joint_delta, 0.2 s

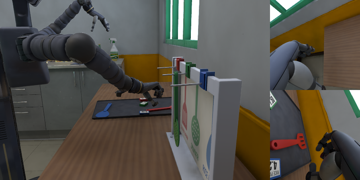R joints 96 69 -128 109 -16 -36 79, 602 -364 70, 58 -32 -75, 77 51 39, 18, tips 17 23 107, 17 70 107, 6 43 74, -10 40 66, -21 39 59. L joints 120 57 -77 95 87 -97 37, 527 308 438, 0 0 -100, -100 0 0, 96, tips 15 12 123, 21 -106 124, 4 -106 125, -13 -107 122, -28 -104 102. Torso joints 647. Base. Camera 59 -1209 377, 42 87 -24, 90 -44 -3

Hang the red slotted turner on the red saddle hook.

R518464481439487623444500t500500500i500500500m500500500r500500499l500500500 L498502500504500502502500 T503 B500500500
